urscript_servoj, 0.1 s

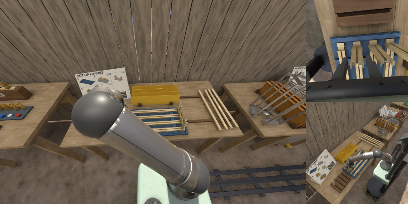R joints -74 41 -42 108 37 46 102, 409 331 122, 0 0 -100, 100 0 0, 41. Torso joints 572. Base. Camera 9 145 761, 64 -4 -77, -6 -100 0
servoj([-1.2844, 0.7117, -0.7278, 1.8789, 0.6464, 0.8051, 1.7770])
rq_move(159)
set_torso([0.572])
set_base([0.000, 0.000, 0.0000])

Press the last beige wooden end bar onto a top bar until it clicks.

servoj([-1.3090, 0.6548, -0.7620, 1.8352, 0.6057, 0.8782, 1.8218])
